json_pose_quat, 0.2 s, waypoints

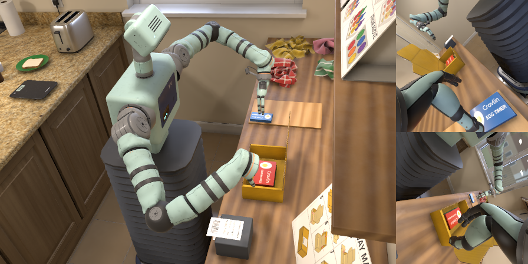R 427 -205 191, 25 9 -97, -32 95 0, 32, tips 13 17 104, 18 62 105, 4 61 105. L 383 331 102, 1 0 -100, -11 99 0, 81, tips 12 13 102, 18 -91 103, 3 -92 104. Base. Camera 590 -1094 1162, -27 72 -64, 96 26 -11
{"right": {"position": [0.427, -0.205, 0.191], "rotation": [0.129, -0.161, 0.978, 0.023], "gripper": 0.032, "thumb": [0.013, 0.017, 0.104], "index": [0.018, 0.062, 0.105], "middle": [0.004, 0.061, 0.105]}, "left": {"position": [0.383, 0.331, 0.102], "rotation": [0.004, -0.056, 0.998, -0.002], "gripper": 0.081, "thumb": [0.012, 0.013, 0.102], "index": [0.018, -0.091, 0.103], "middle": [0.003, -0.092, 0.104]}, "base": [0.000, 0.000, 0.000]}

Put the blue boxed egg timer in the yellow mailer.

{"right": {"index": [0.018, 0.061, 0.105], "middle": [0.004, 0.062, 0.105]}, "left": {"position": [0.382, 0.356, 0.077], "rotation": [-0.001, 0.005, 1.000, 0.000], "thumb": [0.013, 0.014, 0.101]}}
